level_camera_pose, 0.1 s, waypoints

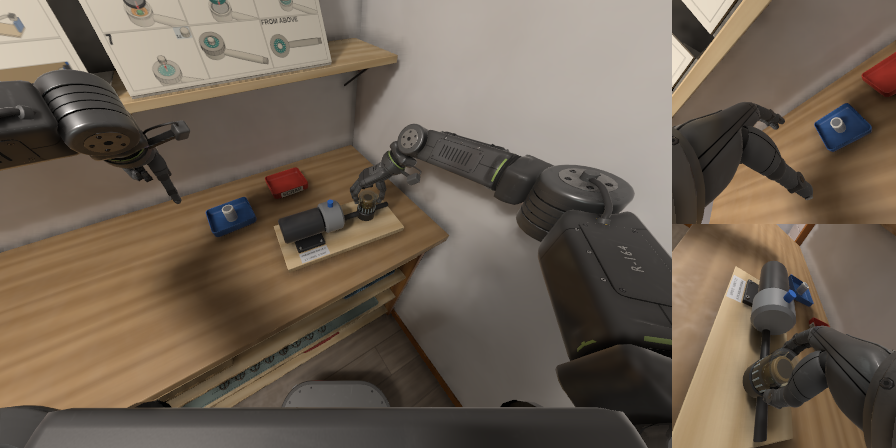R 94 458 470, 3 100 0, -100 3 7, 51, tips 13 9 104, 20 73 106, 6 72 105, -9 36 47, -19 36 43. L -334 298 346, 1 100 0, 63 0 -78, 81, tips 13 11 103, 20 -89 104, 5 -90 105, -8 -34 56, -18 -33 50. Base. Head 0 50. Camera 545, 0 77 64, 100 0 0
R524614367503600500400503507051t500500500i500500500m500500500r500500500l500500500 L416575336501600500563500422081t500500500i500500500m500500500r500500500l500500500 B500500500 E500500

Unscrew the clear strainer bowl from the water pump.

R523614367500600499440501580061t500495501i500504500m500505500r500498505l500499504 L416575337500600500562500421081l500501500 E499500
